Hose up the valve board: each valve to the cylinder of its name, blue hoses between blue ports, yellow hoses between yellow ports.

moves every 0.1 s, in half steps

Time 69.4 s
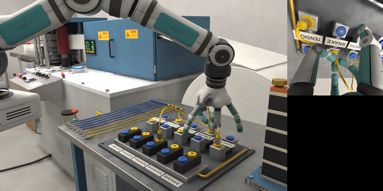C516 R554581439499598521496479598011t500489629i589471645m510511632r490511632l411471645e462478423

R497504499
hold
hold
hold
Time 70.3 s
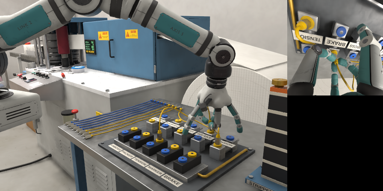C516 R554581439496597522497478597011t500489629i589471645m510510631r490511631l411471645e463479423

R497498499505500511500
R496500502
R496504502r504494495
R496506502
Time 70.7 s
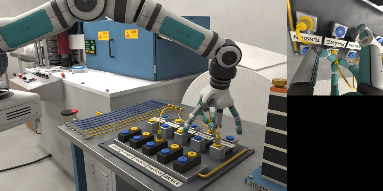C516 R554581439492597524498476597011t500489629i589471645m510510632r490511631l411471645e465482422

R496506500
hold
hold
hold
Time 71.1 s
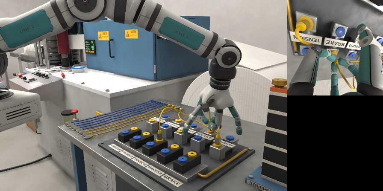C516 R554581439492597524498476597011t500489629i589471645m510510631r489511631l411471645e465483422

hold
hold
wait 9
R496500502
R494496502t500504498m496496497r504495497
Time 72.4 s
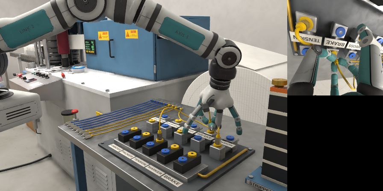C516 R554581439492597524498476597011t500489629i589471645m510510631r489510631l411471645e465483422

Rt500501499m499499499r501498499
Rt500500499m500501500r500501500
Rt500499500
Rt500499500m501501500r499502500
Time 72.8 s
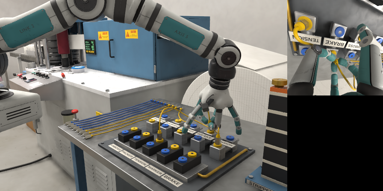C516 R554581439491597524498476597013t500488629i589471645m510511632r489511632l411471645e465482423

Rt500498500m501501500
hold
R500498500499500498500i502500499l498500499
R500496500497500497500t500498501i508498496m500501500l492498496
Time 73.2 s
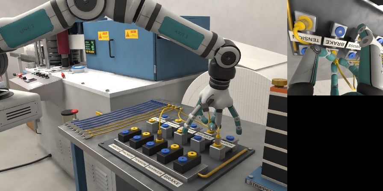C516 R554581439492597523498476597015t500486629i590471645m511512632r488512632l410471645e464482423

R500492500487502495500t500497502i513496492m500502500r501502500l487496493
R499490503475502493500t500497503i513496492m499502501l487496492
R497488503470500491500i513496491r501502501l487496491
R498488501469500489500i510497493m500501501l489496492
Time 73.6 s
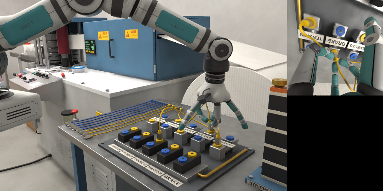C516 R555579439498600505498495600018t500483632i605466636m511514633r489514632l396466636e462478427

R497492499482500492500t500499501i508497494m500501500l492497494
Ri506498495l494498495
hold
Rl497499497
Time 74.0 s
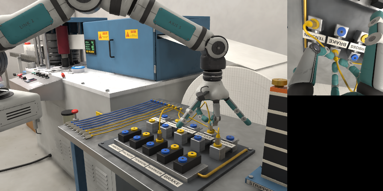C516 R555579439500600500497500600019t500482633i612464630m511515632r489514633l390464632e461476429

hold
R496498500500502500500
R493498499t500502500m499499500r501499500
Rt500505500m497496500r503496500
R496498500t500505500
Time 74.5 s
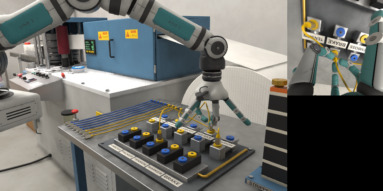C516 R554579439500600500498500600017t500484633i612464630m510514633r490513633l389464631e461476429

Rt500505500m497496500r503496500
Rt500505500m497496500r503496500
Rt500505500m497496500r500500499
R497498499t500503497m498498498r502497497l499500499
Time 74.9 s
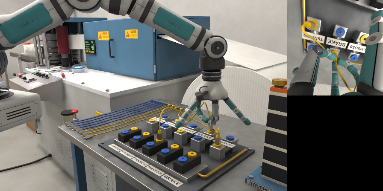C516 R554579439500600500498500600009t500489634i612464630m508510634r492511634l389464631e461475429

Rt500510490i496501504m494492491r507492491l501500501
Rt500515485i494502505m491487486r510487487l504501504
Rt500513488m492489489r508489490l507502505
Rt500513489i494502505l507503506
